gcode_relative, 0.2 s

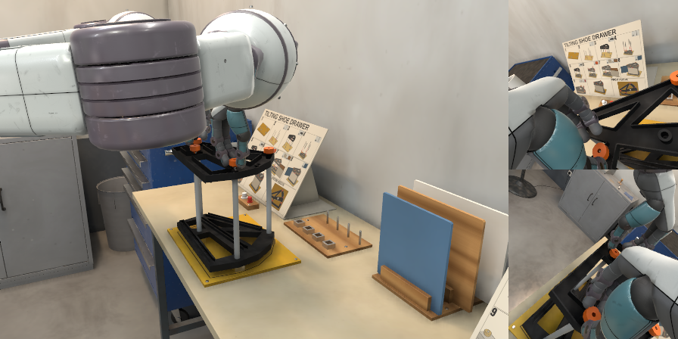R 680 -110 283, 7 -1 -100, -25 97 -3, 16, tips 21 40 153, 34 76 154, 8 77 154. L 646 71 301, 1 0 -100, -70 -71 0, 32, tips 21 -32 153, 34 -84 155, 9 -84 154. Base. Camera 330 -981 547, 40 87 -30, 91 -42 -1

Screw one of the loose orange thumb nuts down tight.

T1 G91 G1 X-0.1 Y0.1 Z-2.8 A0.0 B0.0 C0.0 S0.8
T2 G91 G1 X0.0 Y0.0 Z0.0 A0.0 B0.0 C0.0 S31.4
